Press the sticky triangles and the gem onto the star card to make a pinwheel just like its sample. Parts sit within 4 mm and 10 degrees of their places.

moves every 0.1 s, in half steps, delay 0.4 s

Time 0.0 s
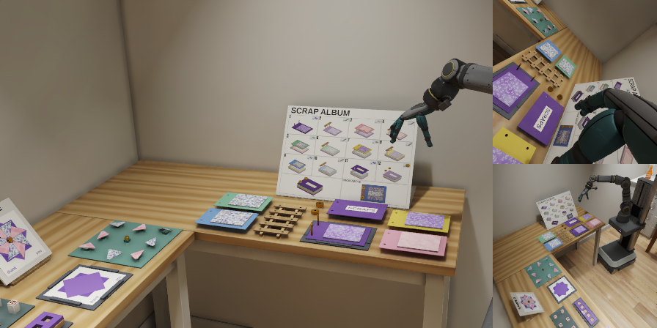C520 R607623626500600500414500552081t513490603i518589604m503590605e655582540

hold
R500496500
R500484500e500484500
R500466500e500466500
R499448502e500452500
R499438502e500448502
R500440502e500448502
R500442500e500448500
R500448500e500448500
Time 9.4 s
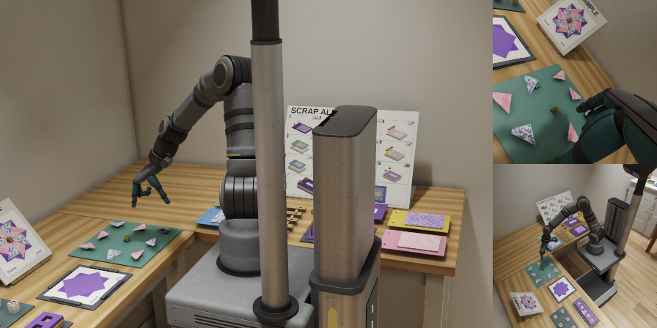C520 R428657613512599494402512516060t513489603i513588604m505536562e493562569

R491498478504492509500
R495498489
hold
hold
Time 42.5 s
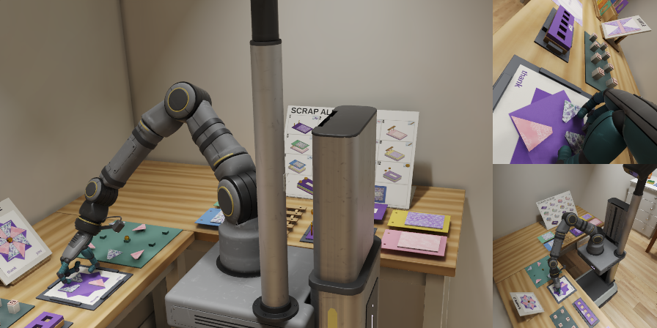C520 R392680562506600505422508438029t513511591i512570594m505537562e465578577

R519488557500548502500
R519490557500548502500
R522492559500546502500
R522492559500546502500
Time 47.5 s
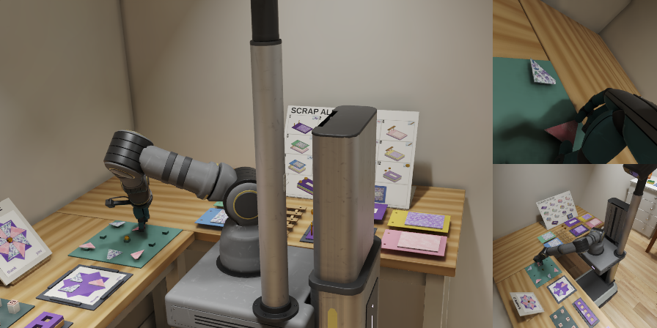C520 R418682632501600500496500600019t514517591i514559592m505537562e435595540

R491466469500496500500i500496499m500500497
R486462448500494500500t501503500i501495499
R477464419500494500500t500503499m500500497
R472470398500494500500e522492400
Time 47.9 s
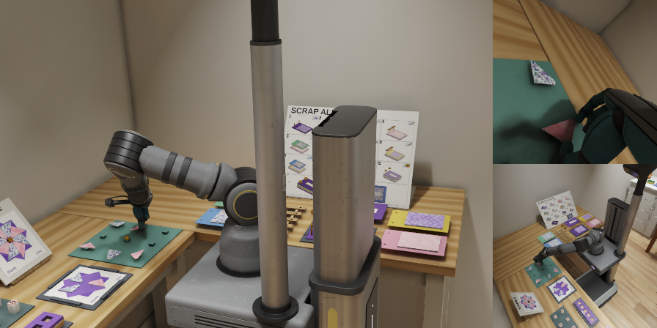C520 R417681632501600500496500600017t513517590i514558591m505537560e435595540

R467478382500494500500m500500498e528504389
R466484379500492500500e534512388
R465490377
R465494377498494500500
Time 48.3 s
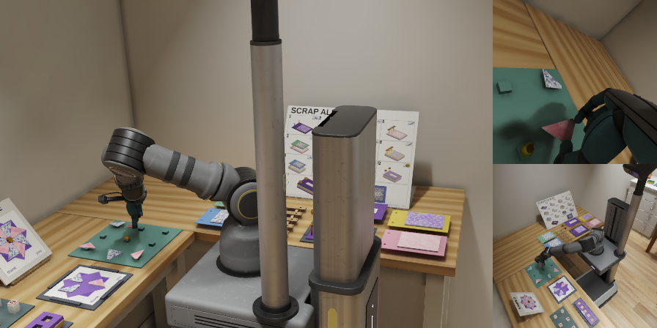C520 R414675622500600500493500600017t514518591i514558592m505537556e437591531

R465500377498494500500
R465504377498492500500
R465506377500492498500
R463510377500494498500e555540426
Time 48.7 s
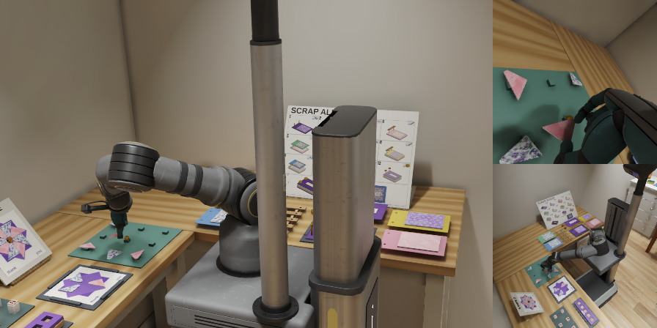C520 R408672600500600501489499599017t514518591i514558592m505537555e443592512

R464514381500494500500e551544437
R468520386498494500500e549542446
R473524400498494500500
R477528417498494499500
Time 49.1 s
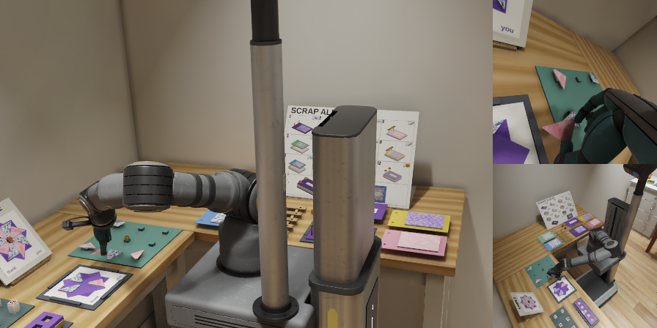C520 R402673578500600500484500599017t514518591i514558592m505537555e452597496

R483528442500494500500
R490526465500494500500
R496518484
R499510494
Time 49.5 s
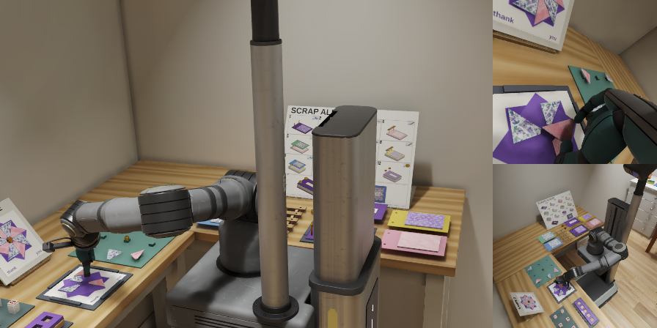C520 R396676559500600500481500598017t514518591i514558592m505537555e460604486

hold
hold
hold
R501506504501502498500
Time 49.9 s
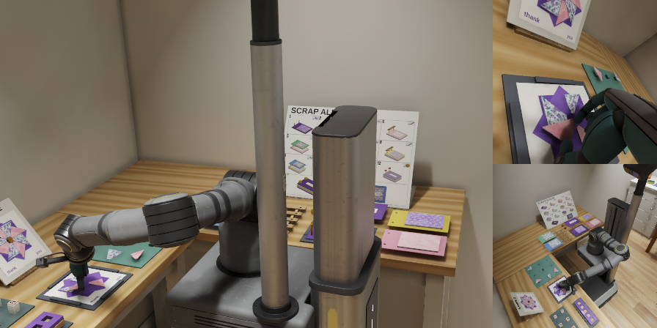C520 R395680552500600501478499598017t514518591i514558592m505537555e463608484

R503512503503502497500
R503516503
R502514501
hold
R500504502
